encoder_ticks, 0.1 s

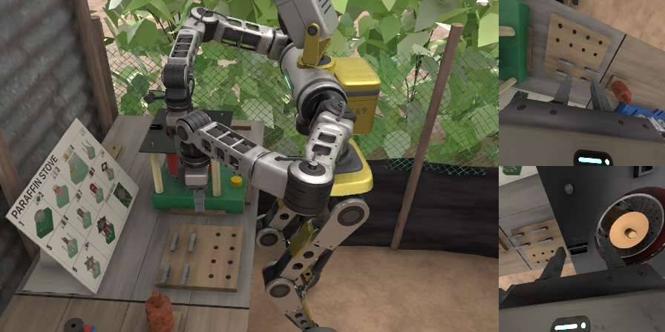R joints 108 5 -100 86 -71 83 90, 412 48 224, 0 0 -100, -20 -98 0, 64. L joints 108 68 -101 118 -81 92 -134, 374 284 217, 0 0 -100, 8 100 0, 34. Torso joints 397. Base. Camera 363 1114 947, -10 -79 -60, -99 13 0
3273,2103,907,3023,1235,2995,3067,64,3280,2820,899,3395,1124,3099,518,34,397,0,0,2048

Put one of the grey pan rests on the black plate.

3299,2134,925,3037,1255,3022,3055,64,3262,2771,858,3370,1098,3041,709,33,396,0,0,2048
